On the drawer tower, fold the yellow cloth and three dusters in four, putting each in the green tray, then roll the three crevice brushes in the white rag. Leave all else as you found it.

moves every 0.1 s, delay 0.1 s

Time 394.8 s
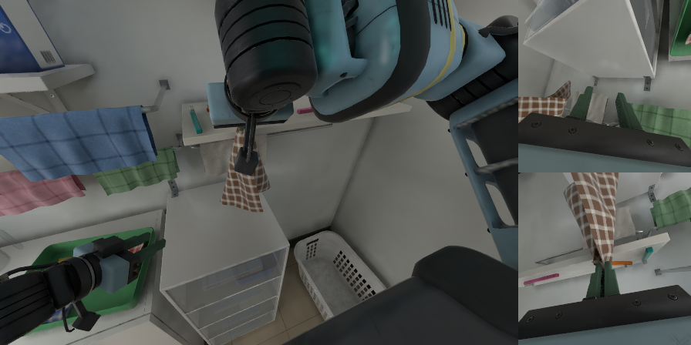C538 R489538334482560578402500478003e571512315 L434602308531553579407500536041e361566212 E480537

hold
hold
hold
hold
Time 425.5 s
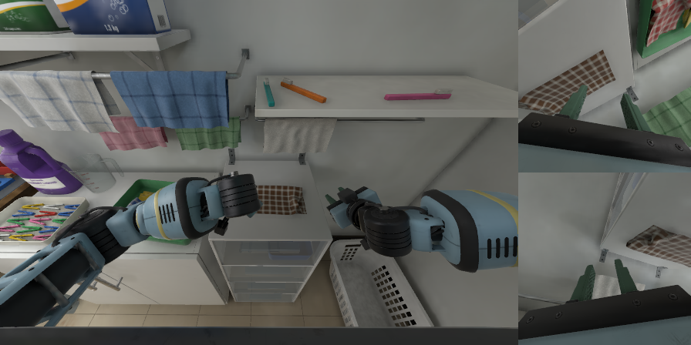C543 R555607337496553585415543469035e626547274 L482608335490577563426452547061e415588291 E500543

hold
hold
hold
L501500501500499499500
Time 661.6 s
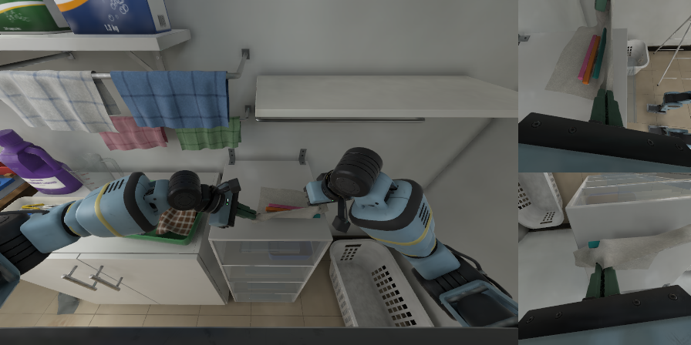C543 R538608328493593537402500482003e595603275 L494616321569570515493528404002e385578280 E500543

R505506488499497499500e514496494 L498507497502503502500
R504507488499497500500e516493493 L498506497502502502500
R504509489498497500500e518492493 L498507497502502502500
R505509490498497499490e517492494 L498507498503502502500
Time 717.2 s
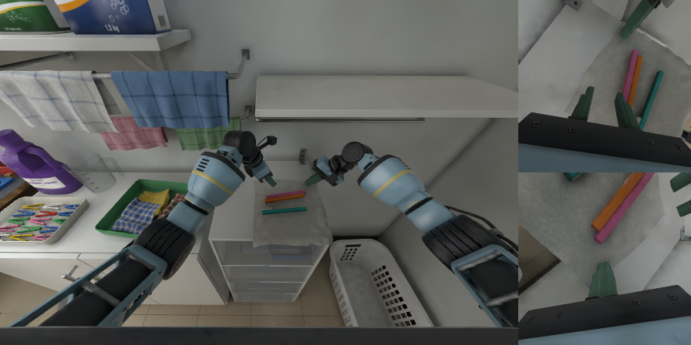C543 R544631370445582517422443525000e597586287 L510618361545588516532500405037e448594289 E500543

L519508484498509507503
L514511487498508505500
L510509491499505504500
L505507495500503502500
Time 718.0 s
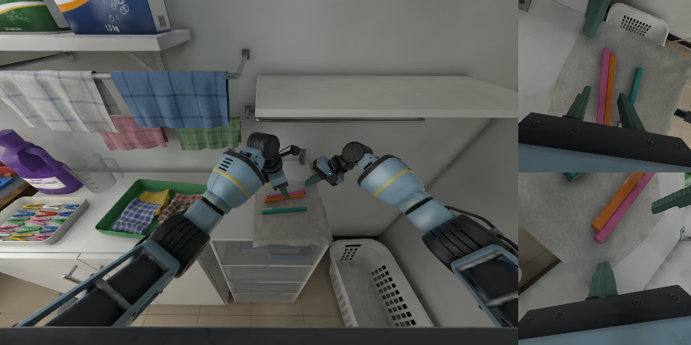C543 R544631370445582517422443525000e597586287 L520622352537593506516500401046e456591289 E500543

L499508497499493500500
L499511497499493500500
L499512499500495500496
L499514500
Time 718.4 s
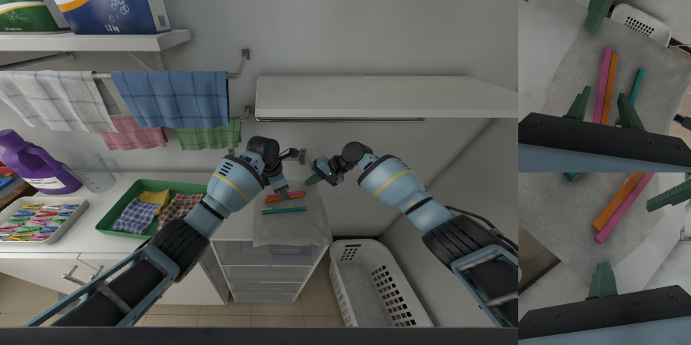C543 R544631370445582517422443525000e597586287 L520624351537593508523499403046e456594287 E500543

L500514500500499500500e496504498
L500510500
hold
hold
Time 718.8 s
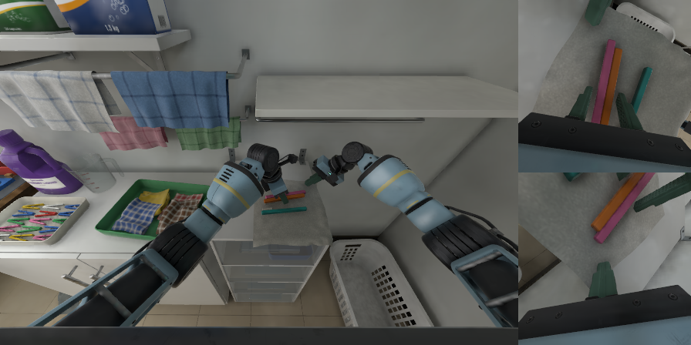C543 R544631370445582517422443525000e597586287 L519630351536593509526500403042e455596286 E500543

hold
hold
hold
L500500500500500500490
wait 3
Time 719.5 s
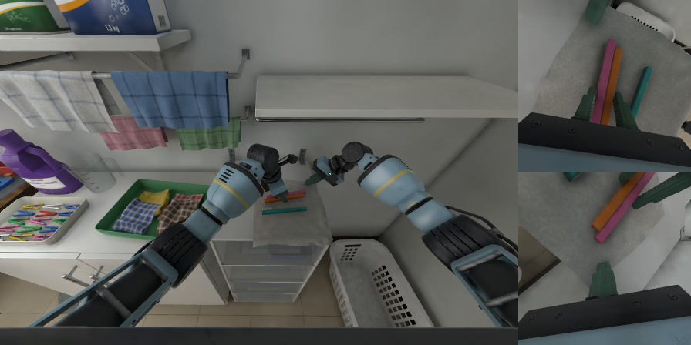C543 R544631370445582517422443525000e597586287 L519630351536593509526500403032e455596286 E500543

L500500501500500500490
hold
hold
L501500500
hold
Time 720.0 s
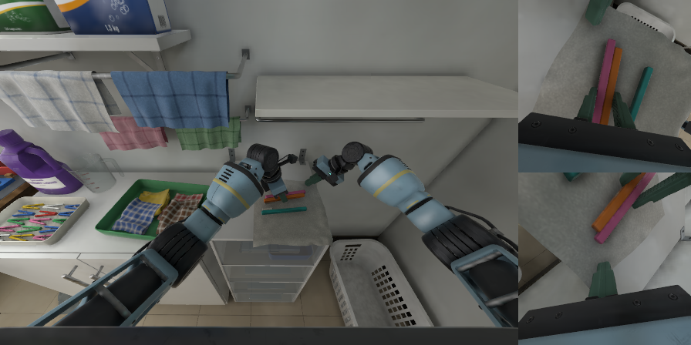C543 R544631370445582517422443525000e597586287 L519630351536593509526500403027e455596286 E500543

L500500500500500500505
hold
hold
hold
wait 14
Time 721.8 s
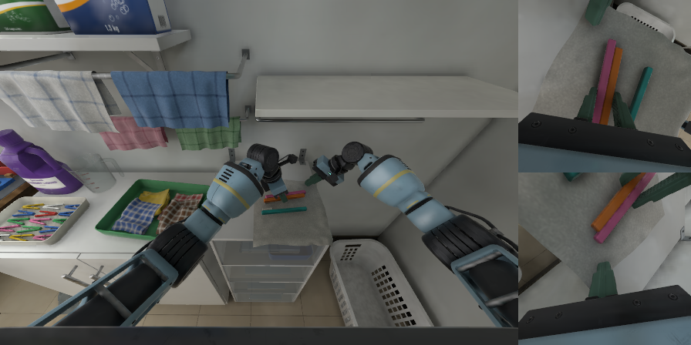C543 R544631370445582517422443525000e597586287 L519630351536593509526500403027e455596286 E500543

hold
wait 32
L500495500
L500489499
L500486497500501500500
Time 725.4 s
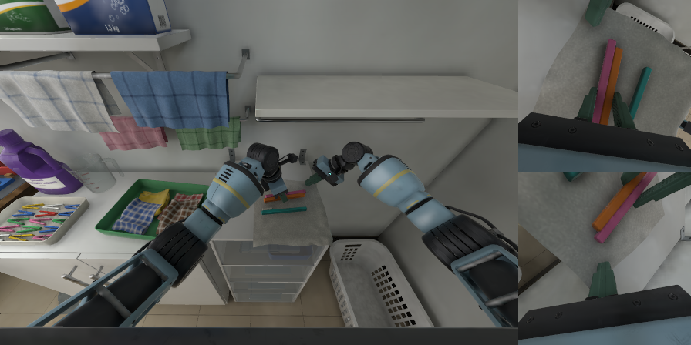C543 R544631369445582517422443525000e597586287 L519628351536593509526500403027e455596286 E500543

L500488493
L500491486500503500500
L499495479500504500500
L498497475500504500500
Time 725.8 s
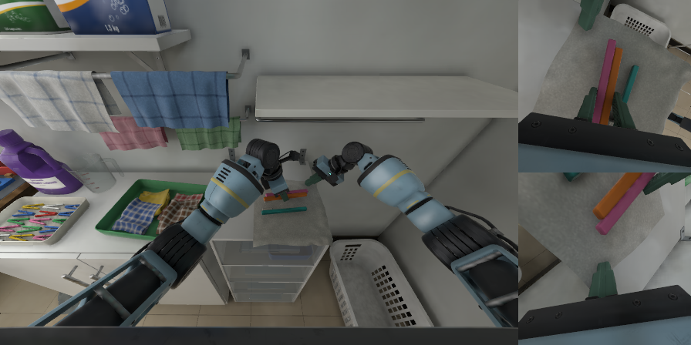C543 R544631370445582517422443525000e597586287 L519623346537593509523500403027e454596286 E500543

L498499474499505500500
L499501473499505500500
L499503474500505500500
L499505478500505501500
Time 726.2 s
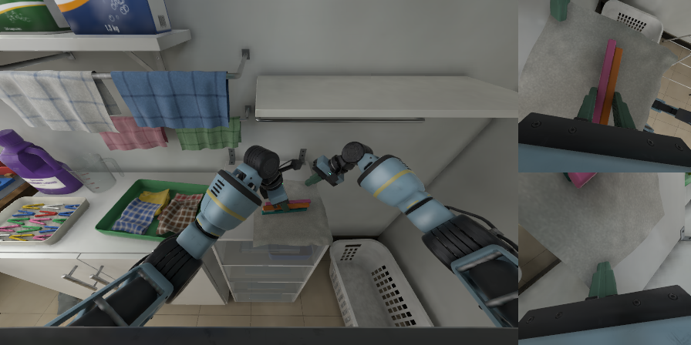C543 R544631370445582517422443525000e597586287 L519623335537593506516500401027e451603281 E500543

L499507484499504501500
L500509490499502500500e495506496
L500510495
hold
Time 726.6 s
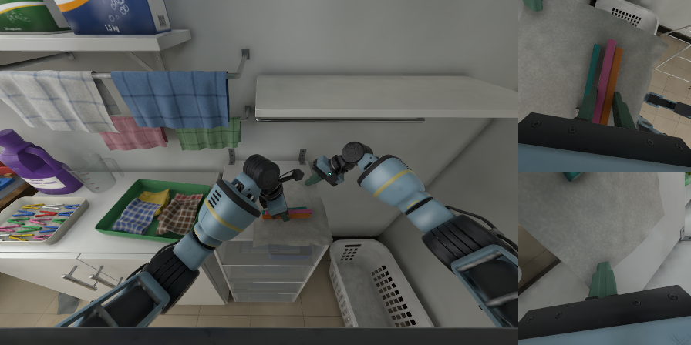C543 R544631369445582517422443525000e597586287 L518626329537593504512500401027e449607278 E500543

L500502500
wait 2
L500502501
L500504501
L500505500
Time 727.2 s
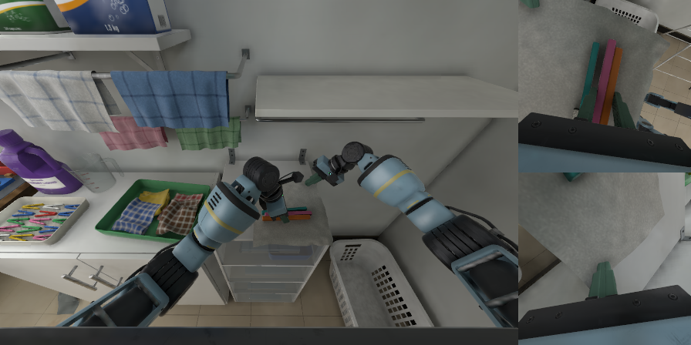C543 R544631369445582517422443525000e598586287 L518627328537593504512500401027e449608277 E500543

L500505500
L500504500
L500504501
hold
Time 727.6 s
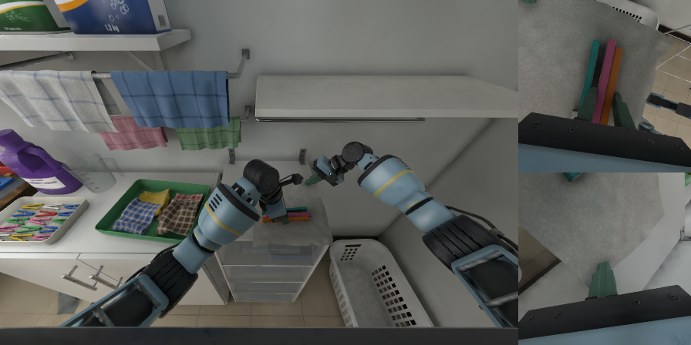C543 R544631369445582517422443525000e598586287 L518629328537593504512500401027e448609276 E500543

hold
L500501500500500500500
hold
L500501500500500500510
L499501499500500500506
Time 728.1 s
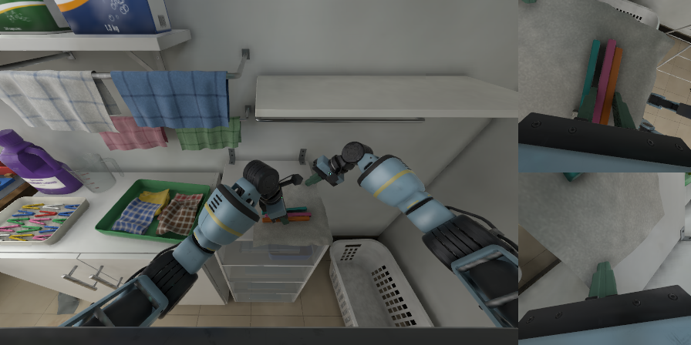C543 R544631369445582517422443525000e598586287 L519629329537593505512500401028e448609276 E500543

hold
L500500500
hold
L501497500
L500493500
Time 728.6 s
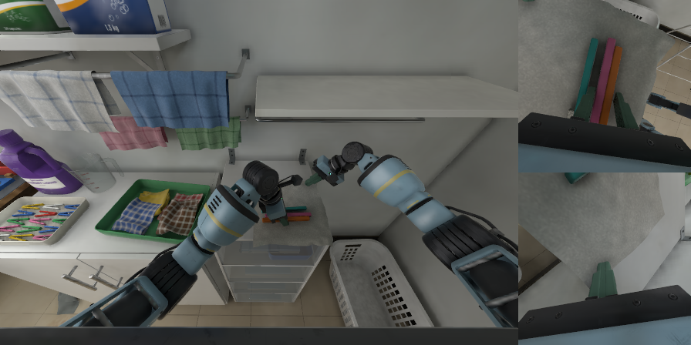C543 R544631369445582517422443525000e598586287 L518630328537593505512500401033e448609276 E500543

L500490501
L501490501500500500507
L501492501
L501495501500500500524
